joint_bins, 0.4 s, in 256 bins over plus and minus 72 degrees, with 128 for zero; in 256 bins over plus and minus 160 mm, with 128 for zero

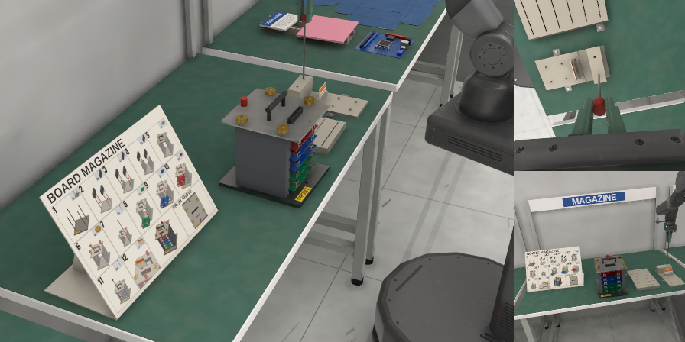R joints -11 44 67 0 69 92, 644 47 1061, 0 0 -100, 99 16 0, 17. Torso joints 537. Base. Camera -606 1737 1906, 54 -63 -55, -76 -65 0

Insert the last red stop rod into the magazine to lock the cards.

120 113 127 128 144 102 1 128 128 128 128
